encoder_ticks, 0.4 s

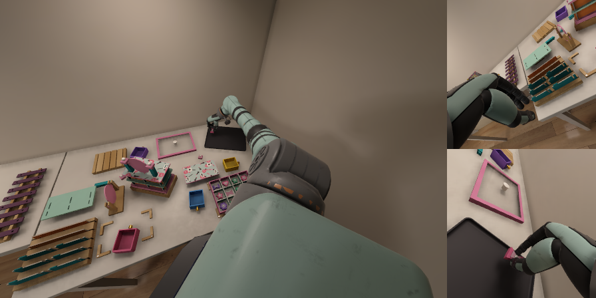R joints 21 53 15 44 98 -78 -41, 444 -624 53, 0 0 -100, 95 31 0, 1, tips 13 30 104, 14 48 106, 6 37 57. L joints 20 15 9 128 80 -137 45, 423 238 195, 0 0 -100, -93 38 0, 14, tips 13 -26 105, 17 -52 106, 3 -52 106. Torso joints 309. Base. Head -59 46. Camera 66 -70 637, 31 -59 -75, -85 -52 5
2289,2656,2214,2551,3158,1160,1577,1,13,30,104,14,48,106,6,37,57,2272,2218,2145,3506,2957,495,2555,14,13,-26,105,17,-52,106,3,-52,106,309,0,0,2048,1380,2576

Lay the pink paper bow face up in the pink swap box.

2220,2673,2232,2672,3228,1072,1600,0,13,34,103,14,44,105,5,37,57,2272,2218,2145,3506,2958,494,2555,14,13,-26,105,17,-53,106,3,-52,106,309,0,0,2048,1381,2576
